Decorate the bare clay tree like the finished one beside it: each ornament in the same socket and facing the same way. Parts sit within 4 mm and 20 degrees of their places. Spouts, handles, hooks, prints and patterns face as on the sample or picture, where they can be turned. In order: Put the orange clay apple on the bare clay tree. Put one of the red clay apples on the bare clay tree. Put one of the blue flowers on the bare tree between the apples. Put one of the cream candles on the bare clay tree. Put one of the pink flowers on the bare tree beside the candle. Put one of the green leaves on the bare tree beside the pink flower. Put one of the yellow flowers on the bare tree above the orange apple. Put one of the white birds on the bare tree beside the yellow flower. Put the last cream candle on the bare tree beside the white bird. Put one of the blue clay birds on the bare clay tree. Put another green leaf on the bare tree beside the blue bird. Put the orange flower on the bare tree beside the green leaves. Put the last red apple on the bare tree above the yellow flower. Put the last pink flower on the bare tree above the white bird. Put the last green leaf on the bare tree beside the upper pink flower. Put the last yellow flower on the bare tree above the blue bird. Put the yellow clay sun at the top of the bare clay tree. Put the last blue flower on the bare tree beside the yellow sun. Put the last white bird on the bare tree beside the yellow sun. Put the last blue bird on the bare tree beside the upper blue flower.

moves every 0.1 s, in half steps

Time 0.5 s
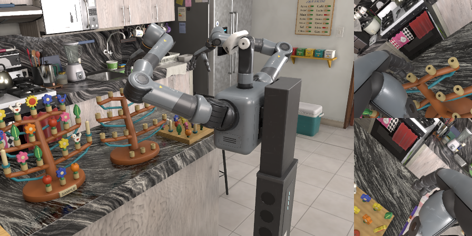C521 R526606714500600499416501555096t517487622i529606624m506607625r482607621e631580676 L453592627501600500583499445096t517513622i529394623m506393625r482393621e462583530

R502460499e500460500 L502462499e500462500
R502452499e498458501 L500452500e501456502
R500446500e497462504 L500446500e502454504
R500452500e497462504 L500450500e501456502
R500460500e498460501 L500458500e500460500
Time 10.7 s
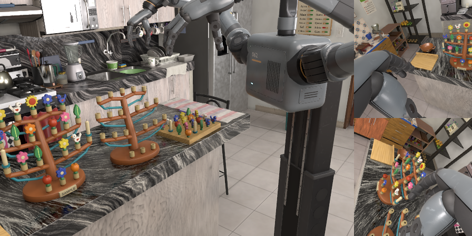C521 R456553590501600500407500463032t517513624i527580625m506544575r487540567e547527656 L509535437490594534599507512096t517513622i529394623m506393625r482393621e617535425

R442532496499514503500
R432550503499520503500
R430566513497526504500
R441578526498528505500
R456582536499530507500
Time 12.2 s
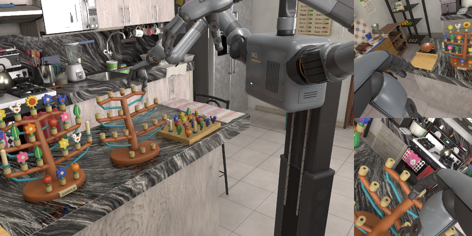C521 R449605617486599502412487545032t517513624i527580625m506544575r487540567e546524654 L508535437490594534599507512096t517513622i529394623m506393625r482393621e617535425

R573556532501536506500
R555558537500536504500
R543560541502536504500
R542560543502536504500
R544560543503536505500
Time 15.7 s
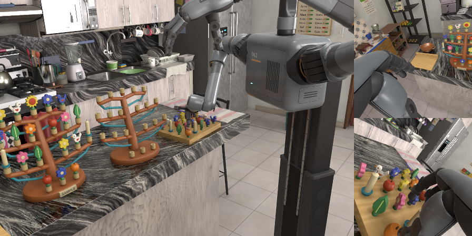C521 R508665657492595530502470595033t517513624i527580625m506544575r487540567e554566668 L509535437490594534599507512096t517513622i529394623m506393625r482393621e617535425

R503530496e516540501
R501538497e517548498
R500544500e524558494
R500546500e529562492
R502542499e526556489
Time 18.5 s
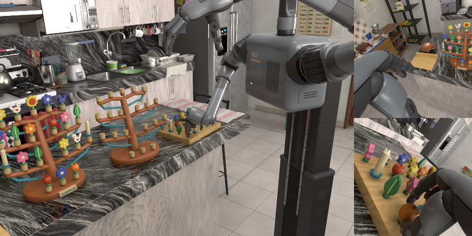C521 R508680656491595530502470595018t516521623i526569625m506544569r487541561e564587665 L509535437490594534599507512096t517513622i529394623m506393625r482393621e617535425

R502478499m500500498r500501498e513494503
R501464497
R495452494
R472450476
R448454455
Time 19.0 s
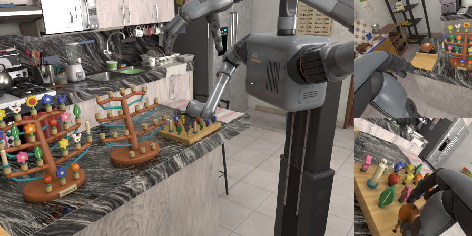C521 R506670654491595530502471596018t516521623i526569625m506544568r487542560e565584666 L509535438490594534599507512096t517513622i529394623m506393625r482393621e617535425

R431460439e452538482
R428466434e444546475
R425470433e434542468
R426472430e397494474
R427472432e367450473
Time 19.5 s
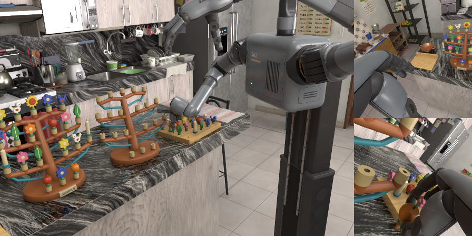C521 R489661638492595529501471596018t516521623i526569625m506544568r487542560e547592659 L508535437490594533599507512096t517513622i529394623m506393625r482393621e617535425

R428472438e375438467
R425474437e391452454
R424478435e406466447
R440496445e432488451
R458514461e459510460
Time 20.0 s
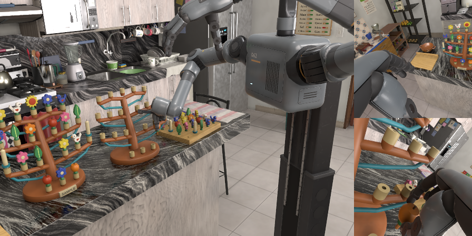C521 R468656619492595530501470595018t516521623i526569625m506544568r487542560e519582647 L508535437490594533599507512096t517513622i529394623m506393625r482393621e617536425

R478526480t502505500e483520475
R493526495e494516488
R500518500
hold
hold
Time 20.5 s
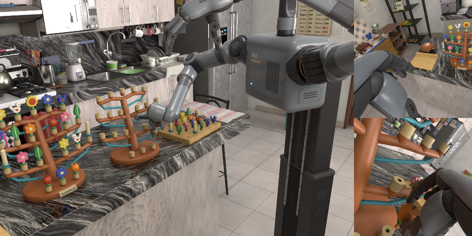C521 R465661617492595530501470595019t517521624i525569625m506544568r487542560e517585643 L509535438490594533599507512096t517513622i529394623m506393625r482393621e617536425

hold
R498506501
R493514504
R491518505
R493516504
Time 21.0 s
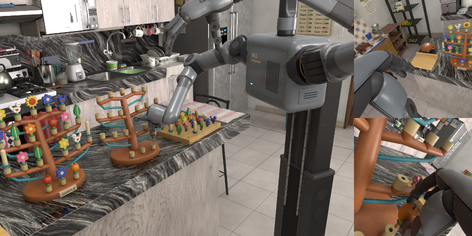C521 R464663617492595530501470595019t517521624i525569625m506544568r487542560e517586643 L509535437490594534599507512096t517513622i529394623m506393625r482393621e617536425

R496508502
hold
hold
R500504500
R500508500
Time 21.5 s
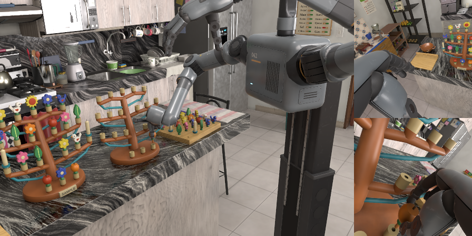C521 R464665618491595530501470595019t517521624i525569625m506544568r487542560e517587642 L509535437490594534599507512096t517513622i529394623m506393625r482393621e617536425

R500510500
R500510500
R500512500
R500512500
R501508502
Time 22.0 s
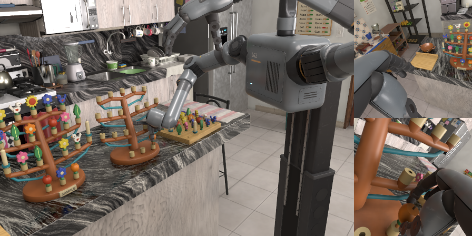C521 R463668617492595530501470595019t517521624i525569625m506544568r487542560e517589641 L508535437490594534599507512096t517513622i529394623m506393625r482393621e617536425

hold
hold
hold
R500506500
R499514498
R500516500
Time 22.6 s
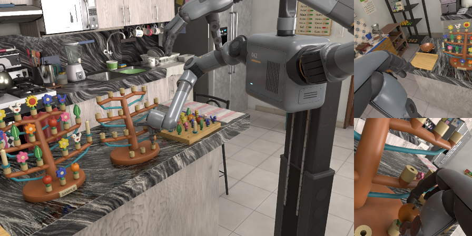C521 R464670618491595530501470595019t517521624i525569625m506544568r487542560e517590641 L509535437490594534599507512096t517513622i529394623m506393625r482393621e617536425

R500512500
R500506500
hold
Rt500506499
hold
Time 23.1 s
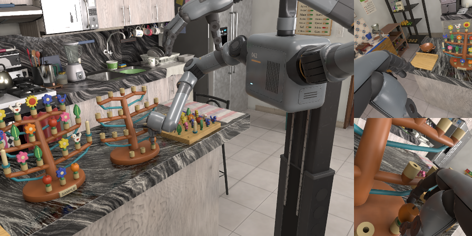C521 R464672618491595530501470595019t517521624i525569625m506544568r487542560e517591640 L509535437490594534599507512096t517513622i529394623m506393625r482393621e617536425

Rt500504499i500496499
R500500500t501501500i500499500
Rt501499500i500501500
Rt501498500i500501500
Rt500498500i500502500
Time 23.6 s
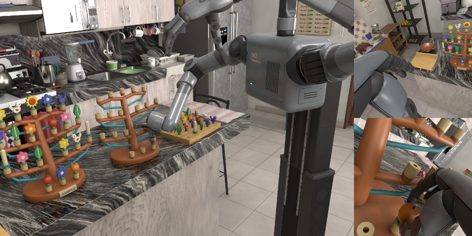C521 R463672618491595530501470595020t517520624i526570625m506544568r487542560e517591640 L508535437490594534599507512096t517513622i529394623m506393625r482393621e617536425

Rt500497500i500502500
Rt500496500i500505500m500500501r500500501
Rt500498500m500500504r500499504
Rm500500505r500499505
Rm500500505r500499505
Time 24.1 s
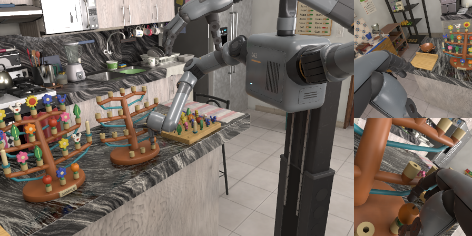C521 R463672618491595530501470595026t517516624i526575625m506544572r487541564e517591640 L508535437490594534599507512096t517513622i529394623m506393625r482393621e617536425

hold
R502500499m500500502r500500502
R502498499
R500486500
R501470497
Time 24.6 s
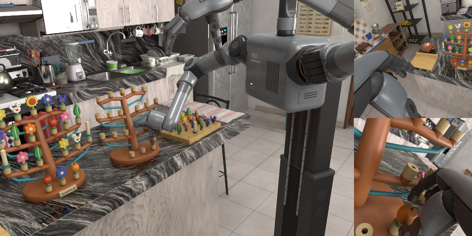C521 R464671617491595530501470595026t517516624i526576625m506544574r487540566e517590640 L508535437490594534599507512096t517513622i529394623m506393625r482393621e617536425

R508454489
R520444483e500472513
R545444482500498500500e497452520
R571454489e497436524
R581472526500498500500e524444542
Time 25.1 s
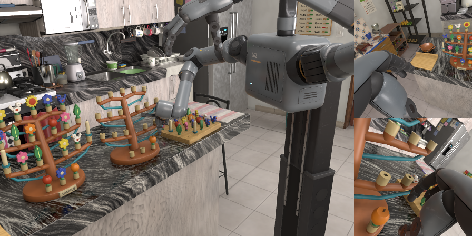C521 R475657614490595529500470596026t517516624i526576625m506544574r487540566e517580645 L508535437490594534599507512096t517513622i529394623m506393625r482393621e617536425

R578488564500496500500e553458556
R571500585e563456558
R561504592499496498500e561444550
R555506593502494499500e557436541
R550506593502494499500e556434534
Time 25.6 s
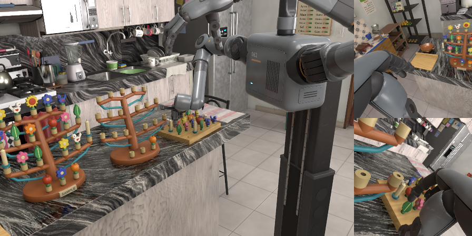C521 R492657638489595529496470595026t517516624i526576625m506544574r487540566e532565659 L509535438490594533599507512096t517513622i529394623m506393625r482393621e617535425

R538506588500494500500e548436523
R530506586e535440511
R523506576500496500500e528452506
R519506560e525468505
R517504547502498499500e521478505
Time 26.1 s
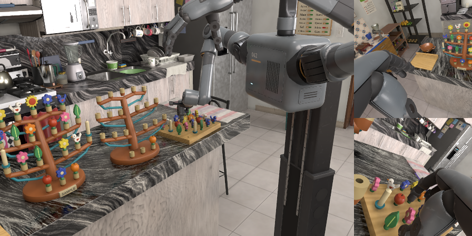C521 R498658656488595528492471595026t517516624i526576625m506544574r487540566e542552663 L509535437490594534599507512096t517513622i529394623m506393625r482393621e617535425

R518504545502498499500e521480505
R517504543500496500500e522482504
R523506540e526486507
R526506538500498500500e556510521
R528504542500498500500e601536536
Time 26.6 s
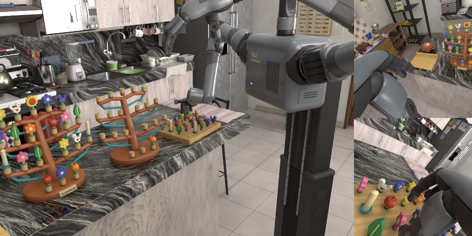C521 R504660668488595528490471595026t517516624i526576625m506544574r487540566e550549665 L508535437490594534599507512096t517513622i529394623m506393625r482393621e617535425

R530504545500498500500e630556535
R534504550e654578520 Le500500500
R539506554501498502500e669594497
R542508555501496502500e661592472
R546510564e650584450
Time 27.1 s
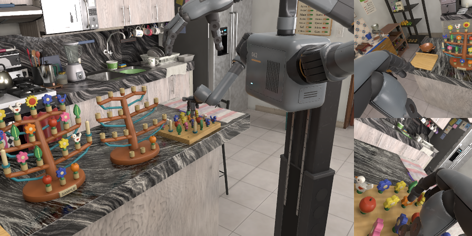C521 R513661682487595528488471595026t517516624i526576625m506544574r487540566e590569668 L509535438490594534599507512096t517513622i529394623m506393625r482393621e617535425

R553512576500496500500e634580432
R556518584500496500500e604564431
R550522580e565542447
R534528561501498502500e534534465
R516536532e514544470
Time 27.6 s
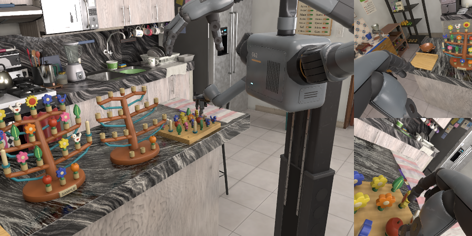C521 R525666702487595527486471595026t517516624i526576625m506544574r487540566e613584653 L509535437490594534599507512096t517513622i529394623m506393625r482393621e617535425

R503530510e506540477
R500516500e501522488
R499504498500500500500e501506497
hold
hold
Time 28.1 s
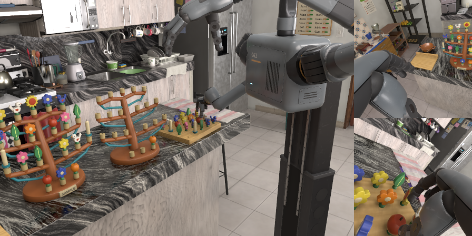C521 R526670703486595527485471594026t517516624i526576625m506544574r487540566e614590650 L509535437490594534599507512096t517513622i529394623m506393625r482393621e617536425

R498508501t500499500i500501500e499510494
R496516500500498500500e498522487
R496522500e496530484
R496526500e496530484
R497528499
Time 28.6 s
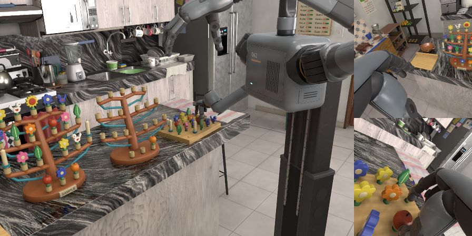C521 R525675703486595527484471594028t517516624i526576625m506544574r487540566e613595647 L509535437490594534599507512096t517513622i529394623m506393625r482393621e617535425

R500528500
R500522500
R500516500
hold
hold
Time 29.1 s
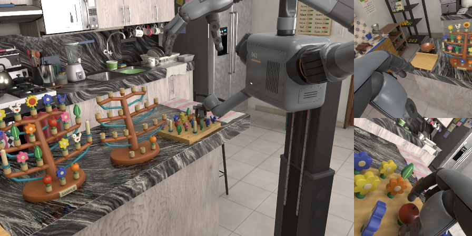C521 R525679703486595527485471594028t517516624i526576625m506544574r487540566e612599646 L509535437490594534599507512096t517513622i529394623m506393625r482393621e617535425

hold
Rt500505500i500495500
hold
R501500502t500505500i500495500
Rt500504500i500495500
Rt500504500i500495500
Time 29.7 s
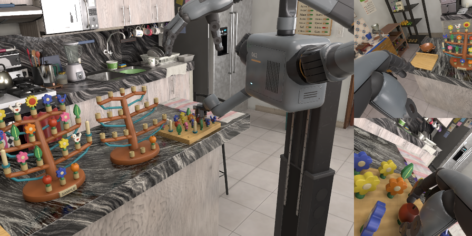C521 R525679703486595527485471594019t517521624i526570625m506544574r487540566e612598646 L509535437490594534599507512096t517513622i529394623m506393625r482393621e617535425

Rt500499500i500499500
Rt500504499i500496499m500500499r500500499
Rt501505499i500495499m500500497r500500497
Rt501507499i500494499
Rm500500497r500500497
Rm500500497r500500497
Rm500500497r500500497
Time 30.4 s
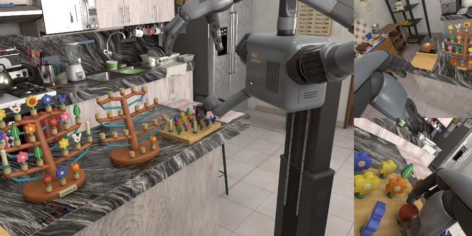C521 R525679703486595527485471594018t517522624i525569625m506544570r487540562e612598646 L509535437490594534599507512096t517513622i529394623m506393625r482393621e617535425

R500494500m500500497r500501498
R500484500
R500468500
R500452500e518486495
R495438489500496500500e524502477
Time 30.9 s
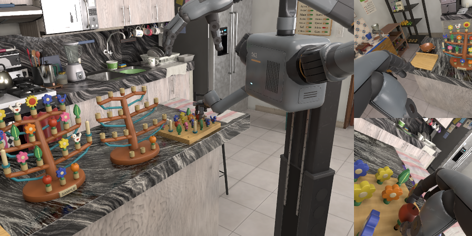C521 R525673703486595527484471594018t517522624i525569625m506544567r487541560e614596646 L508535438490594533599507512096t517513622i529394623m506393625r482393621e617535425

R483428475500492500500e526518462
R467430461500488500500e514534457
R445446445500486500500e494556454
R430464437500486500500e475558468
R422476439502484499500e463538494
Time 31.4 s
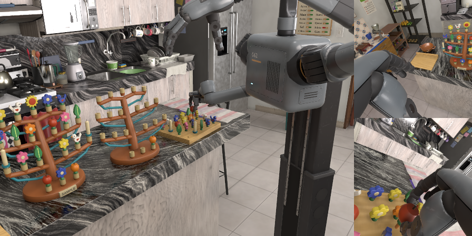C521 R516658693483595525476471593018t517522624i525569625m506544567r487541560e615606636 L509535437490594534599507512096t517513622i529394623m506393625r482393621e617536425

R419484443502482499500e458524515
R418486445500482500500e453520522
R418488441498482501500e450520521
R424488435500480500500e453516517
R447492424500480500500e471512506
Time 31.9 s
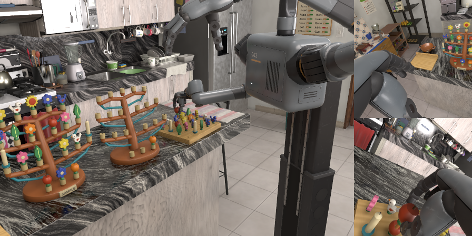C521 R492653675479595523459471586018t517522624i525569625m506544567r487541560e603612640 L509535438490594533599507512096t517513622i529394623m506393625r482393621e617535425

R479492410501482502500e497506495
R506494402500484500500e520502486
R523496401498484501500e530498480
R518496403498484501500e523498484
R501496405500482500500e502506490
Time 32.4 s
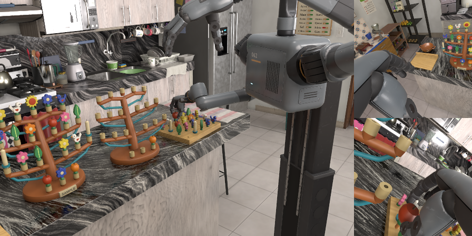C521 R492652649475595519446470579018t517522624i525569625m506544567r487541560e606613637 L509535437490594534599507512096t517513622i529394623m506393625r482393621e617535425

R478496408500480500500e480514497
R460498408499478498500e462522499
R452498410499478498500e451526500
R454498409500478500500e447528498
R456498410498478501500
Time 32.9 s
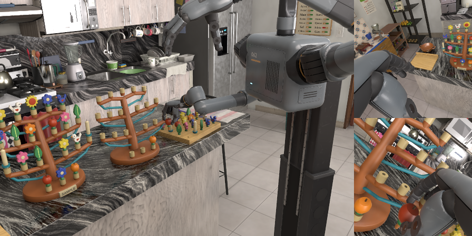C521 R482651624473595515432470566018t517522624i525569625m506544567r487541560e596619636 L508535437490594533599507512096t517513622i529394623m506393625r482393621e617535425

R456498410498478501500
R454500411500478500500
R451502413499478498500e434526485
R445506414499480498500e428524483
R440506418500480500500e427522477
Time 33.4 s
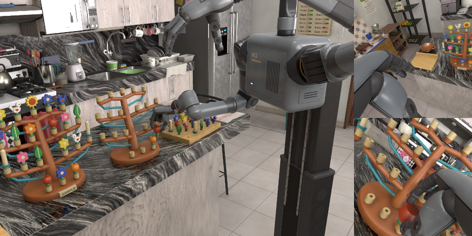C521 R471651602471595509421470553018t517522624i525569625m506544567r487541560e578626631 L509535437490594533599507512096t517513622i529394623m506393625r482393621e617535425

R432512429498482501500e426518475
R421518446498482501500e426510479
R417526478498482501500e435500491
R419534517498484501500e450490508
R430536543500488500500
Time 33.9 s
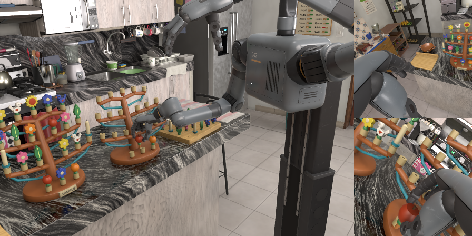C521 R449658589470595504412470538018t517522624i525569625m506544567r487541560e560628627 L508535437490594534599507512096t517513622i529394623m506393625r482393621e617535425

R448532551500490500500
R466528544498494501500
R480524531
R489518514
hold
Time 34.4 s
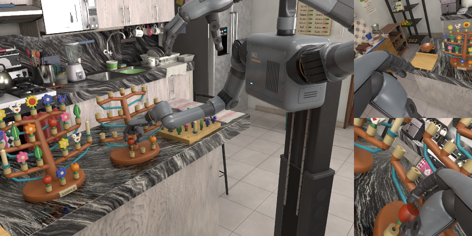C521 R440665598470595502411471534018t517522624i525569625m506544567r487541560e556626630 L509535438490594533599507512096t517513622i529394623m506393625r482393621e617535425

hold
hold
hold
R501500502
hold
R501500502
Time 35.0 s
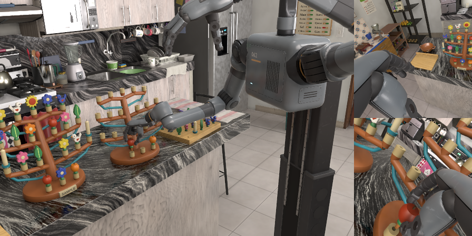C521 R440665598469595502411471534018t517522624i525569625m506544567r487541560e557626630 L509535437490594534599507512096t517513622i529394623m506393625r482393621e617535425

hold
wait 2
R499500498
hold
R499504498
R500508500
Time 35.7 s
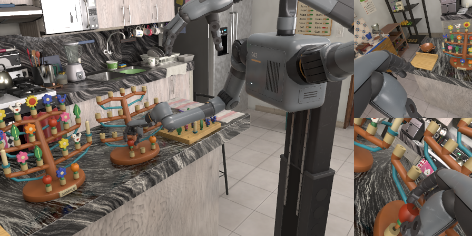C521 R439666598469595502411471534018t517522624i525569625m506544567r487541560e556626630 L508535437490594534599507512096t517513622i529394623m506393625r482393621e617535425

R500512500
R500514500
hold
R500502500
hold
hold
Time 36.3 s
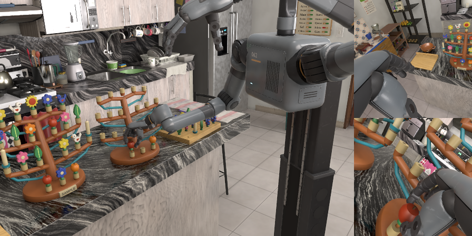C521 R439668598469595502411471534018t517522624i525569625m506544567r487541560e557627629 L508535437490594534599507512096t517513622i529394623m506393625r482393621e617535425

R502508499
R502514499
R500516500
R500514500
hold
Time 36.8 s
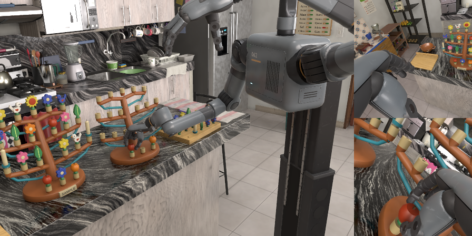C521 R439671598469595502411471534018t517522624i525569625m506544567r487541560e557627628 L508535437490594534599507512096t517513622i529394623m506393625r482393621e617535425

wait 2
Rt501504500i500495499r500500499
Rt500501500i500498500r500500499
Rt500499500i500501500r500500501
Rt500499500i500501500r500500501
Rt500498500i500502500
Rt500497500i500503500
Rt500496500i500504500
R500500500t500498500i500504500m500500502r500499502
Rm500500505r500499504
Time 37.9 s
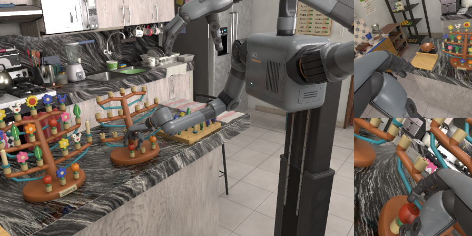C521 R440672598469595502411471534025t517517624i526574625m506544568r487541561e557627628 L508535437490594534599507512096t517513622i529394623m506393625r482393621e617535425

Rm500500506r500499504
Rr500500504
Rm500500503
R500498500
R502486499
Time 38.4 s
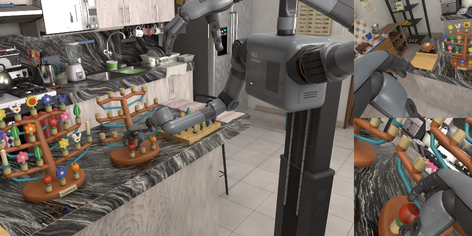C521 R440671598469595502411471534025t517517624i526575625m506543575r487540566e557627628 L508535437490594534599507512096t517513622i529394623m506393625r482393621e617535425

R502470499e497494513
R504452495e497492515
R512440496e502492517
R536442513502498499500
R559450537503496496500
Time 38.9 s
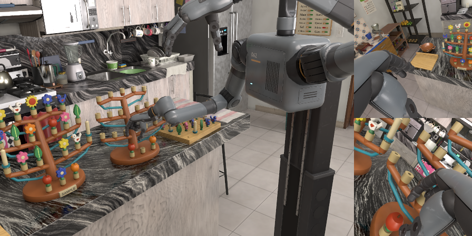C521 R445658599470595503410471533025t517517624i526575625m506543575r487540566e559625633 L508535437490594534599506512096t517513622i529394623m506393625r482393621e617535425

R571460560502494495500
R570470574502492495500
R564476582504492495500e573448564
R561480584504492495500
R559482584504492494500
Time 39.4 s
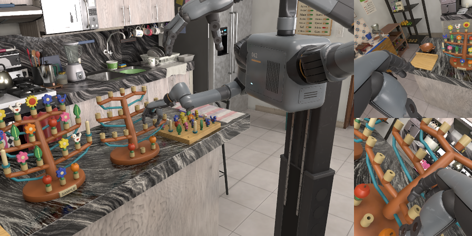C521 R463650620474596503407474526025t517517624i526575625m506543575r487540566e579614648 L509535438490594534599507512096t517513622i529394623m506393625r482393621e617535425

R559482584505492493500
R559482584506490495500
R562484585505490493500e568418532
R562486585505490493500e564412528
R560488586506490495500
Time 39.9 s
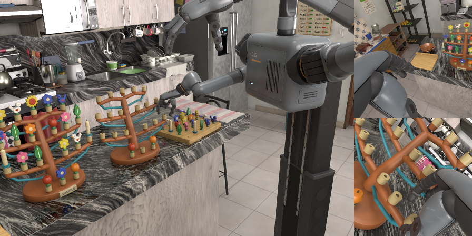C521 R478646641479598505404478517025t517517624i526575625m506543575r487540566e598593658 L509535437490594534599507512096t517513622i529394623m506393625r482393621e617535425

R555490586506490495500e557438502
R554490587505492493500e554456491
R551492591506492495500e547464487
R549494592504492495500e539486480
R555498591504492495500e540510468
